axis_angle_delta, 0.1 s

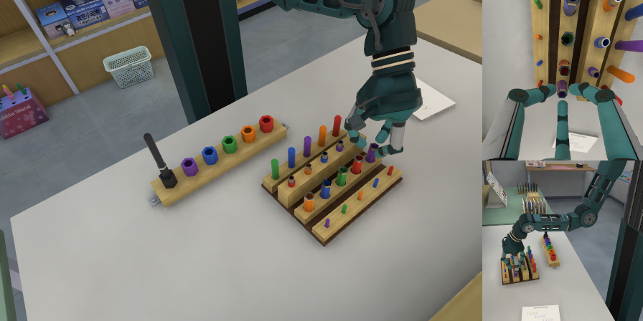R 538 -6 77, 0 0 -100, -91 41 0, 25, tips 0 -21 152, 18 11 153, -18 11 153. Camera 746 -411 546, -56 31 -77, 59 80 -11

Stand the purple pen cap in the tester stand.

position: 0.0 0.0 -0.7; rotation: 0.40 -0.75 -0.53 0.2; gripper: 1.6; thumb: 0.0 0.5 0.0; index: -0.4 -0.3 0.0; middle: 0.4 -0.3 0.0
